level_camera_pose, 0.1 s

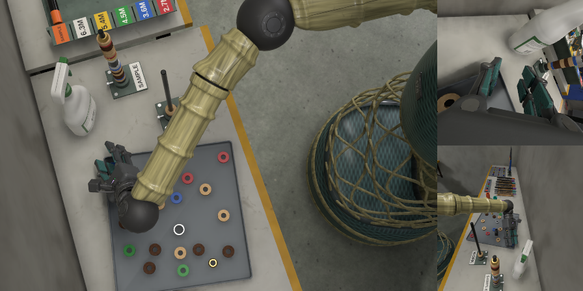R -235 1310 290, -40 63 67, 50 -46 73, 44. Camera 1371, 2 97 24, 100 -2 0
R441827323460563567550454573044

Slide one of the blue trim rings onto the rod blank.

R441830323460563567550453573044
